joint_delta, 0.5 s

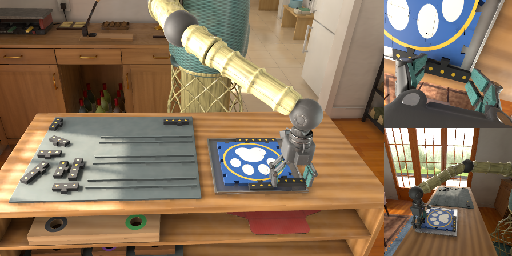R joints 95 -9 62 50 -68 -72 51, 873 250 40, 1 -1 -100, -7 100 -1, 94. Torso joints 681. Base. Camera 1680 -42 725, -85 -2 -53, -3 100 2

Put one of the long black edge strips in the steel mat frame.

R495498496497500505499491 B500500500
